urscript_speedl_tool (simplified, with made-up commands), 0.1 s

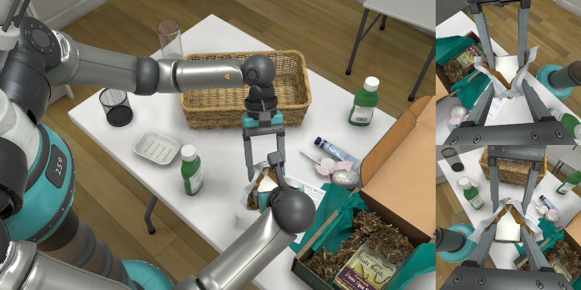R 77 809 466, -7 79 61, 99 0 11, 53. L 71 816 518, 7 84 -54, -99 0 -12, 56. Camera 1029, -4 80 59, 100 4 0

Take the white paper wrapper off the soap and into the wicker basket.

right: speedl(in_tool([0.000, 0.000, 0.000, 0.00, 0.00, 0.00]), a=5)
right: rq_move(116)
left: speedl(in_tool([0.018, 0.001, 0.034, -0.03, 0.25, -0.01]), a=5)
left: rq_move(81)
